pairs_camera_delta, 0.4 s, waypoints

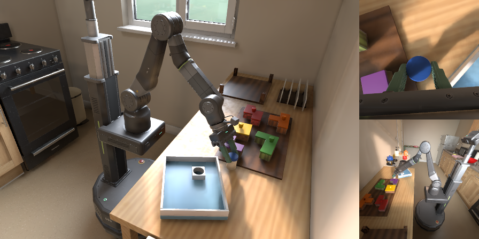R 210 149 976, 40 91 12, -66 38 -65, 43. Base. Camera 1487, 3 -85 -52

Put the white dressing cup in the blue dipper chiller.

position x=-4 y=-26 z=-16 rotation rx=-0.6 ry=+0.0 rz=+0.0 grip=-6 | base forward=+0 left=+0 turn_left=+0.0
